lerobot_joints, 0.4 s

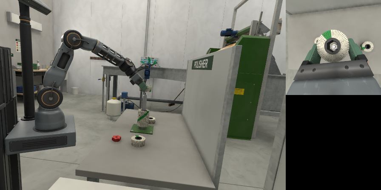R joints -9 14 101 -41 34 -119, 605 12 1056, 63 -28 -73, -41 -91 -1, 76. Torso joints 439. Base. Camera 142 -941 1184, 43 89 -17, 90 -42 7
{"j1.pos": -8.5, "j2.pos": 13.8, "j3.pos": 100.7, "j4.pos": -41.0, "j5.pos": 33.9, "j6.pos": -119.1, "grip.pos": 81, "t1.pos": 439.0, "forward.pos": 0.0, "left.pos": 0.0, "turn_left.pos": 0.0}

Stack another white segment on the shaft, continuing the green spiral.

{"j1.pos": -8.7, "j2.pos": 15.6, "j3.pos": 103.0, "j4.pos": -45.3, "j5.pos": 30.7, "j6.pos": -114.2, "grip.pos": 71, "t1.pos": 439.0, "forward.pos": 0.0, "left.pos": 0.0, "turn_left.pos": 0.0}
